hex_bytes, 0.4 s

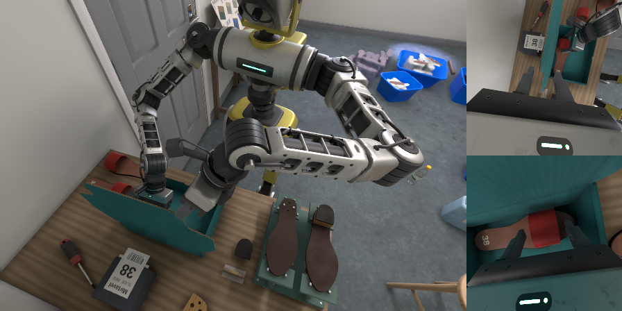R -268 731 297, -16 87 -48, -95 0 32, 78. L -91 418 200, -54 84 -6, 30 26 92, 40. Base. Camera 780, 1 79 62, 100 -1 0

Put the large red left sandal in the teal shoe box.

7F57FC71D8008008004B4800800800800800800A34800800800
